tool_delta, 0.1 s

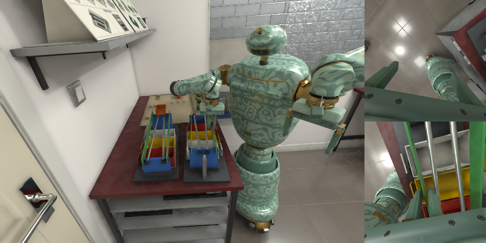R 116 460 729, -1 100 -8, -100 0 3, 15. L 365 343 434, -1 100 0, -60 0 80, 110. Base. Camera 592, -3 50 87, 100 6 0

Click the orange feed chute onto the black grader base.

R501500479500500500500 L500500500 B500500500
